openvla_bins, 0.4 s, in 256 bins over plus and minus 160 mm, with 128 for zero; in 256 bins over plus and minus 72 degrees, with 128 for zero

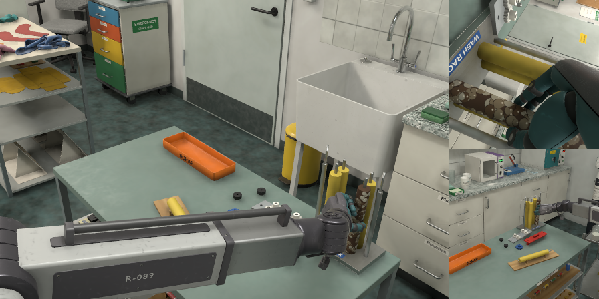R 324 175 1127, 80 20 56, -43 -45 78, 27, tips 15 23 122, 24 65 123, 6 65 123, -8 31 78, -18 32 70. Base. Camera 818, 2 -87 -49

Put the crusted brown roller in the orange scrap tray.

128 125 126 128 128 128 26 129 140 123 127 120 126 128 122 125 128 127 123 130 127 123 128 128 128
